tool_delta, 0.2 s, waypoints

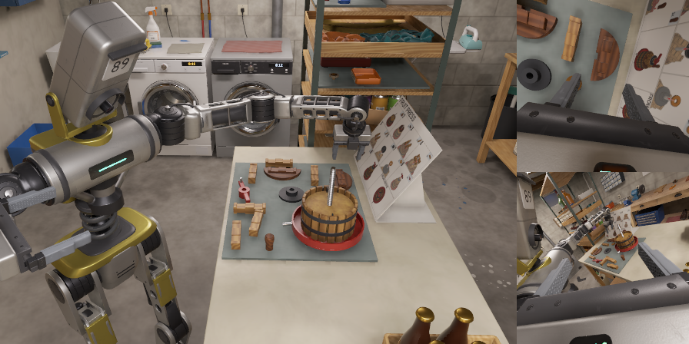R -321 423 546, 69 7 72, 68 25 -69, 110. L 291 684 1202, 0 94 33, 100 0 -2, 70. Base. Camera 836, 0 53 85, 100 0 0

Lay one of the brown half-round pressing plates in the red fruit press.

R500500501 L486501567500500500467 B500500500
